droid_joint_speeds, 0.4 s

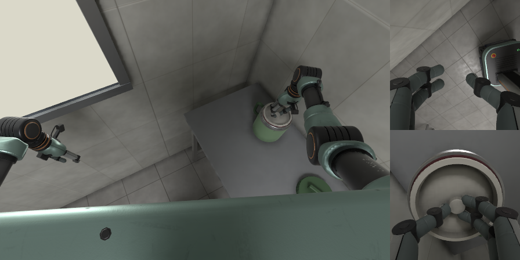R joints 36 19 42 17 -80 -104, 568 -414 916, 0 4 -100, 0 100 4, 11, tips 0 -14 144, 12 17 146, -12 11 146. L joints -9 46 99 45 -88 80, 382 452 970, 0 0 -100, -29 -96 0, 31, tips 0 25 145, 12 -24 146, -12 -23 146. Torso joints 916. Base. Camera 118 -3 1658, 46 -3 -89, -6 -100 0

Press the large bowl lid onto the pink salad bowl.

[0.06, -0.01, -0.17, -0.01, 0.11, -0.04, 1.00, 0.000, 0.000, 0.000, 0.000, 0.000, 0.000, 0.000, 0.000, 0.000, 0.01, -0.01, 0.00, -0.01, -0.01, 0.00, 0.75, 0.000, 0.000, 0.000, 0.000, 0.000, 0.000, 0.000, 0.000, 0.000, 0.000, 0.000, 0.000, 0.000]
